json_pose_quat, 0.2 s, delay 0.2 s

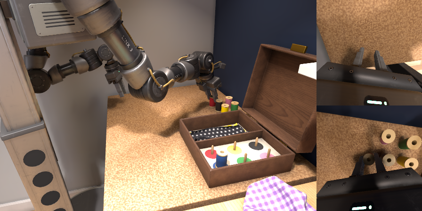R 630 -157 44, 37 1 -93, 1 -100 0, 29. L 304 127 72, 18 -16 -97, -67 -74 0, 31. Camera -60 -784 461, 47 76 -44, 83 -55 -6
{"right": {"position": [0.630, -0.157, 0.044], "rotation": [0.002, -0.982, -0.005, -0.191], "gripper": 0.029}, "left": {"position": [0.304, 0.127, 0.072], "rotation": [0.043, 0.927, -0.355, 0.114], "gripper": 0.031}}

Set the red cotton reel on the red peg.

{"right": {"position": [0.626, -0.156, 0.071], "gripper": 0.001}}
